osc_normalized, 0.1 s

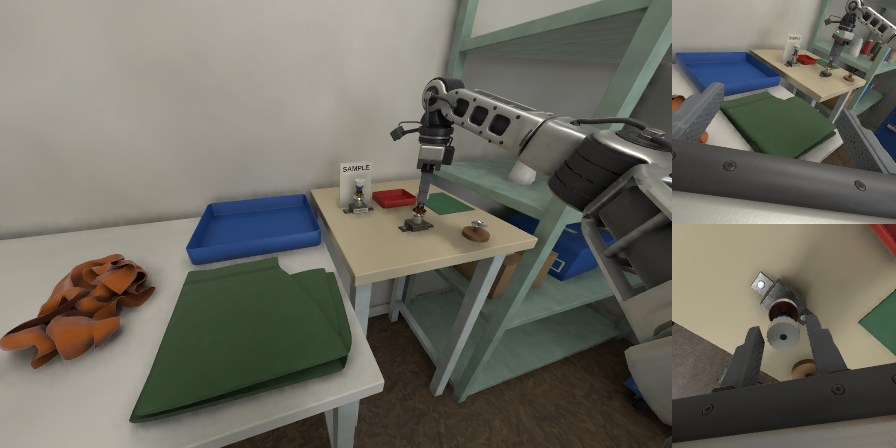R 528 -418 96, 0 0 -100, 73 -69 0, 42. L 290 257 183, 64 -76 -7, -76 -65 2, 110. Base. Camera 125 -33 300, 81 -32 -49, -36 -93 0

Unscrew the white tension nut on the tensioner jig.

[0.002, -0.001, 0.002, 0.000, -0.001, -0.357, 0.24, 0.000, 0.000, 0.000, 0.000, 0.000, 0.000, -1.00, 0.000, 0.000, 0.000]
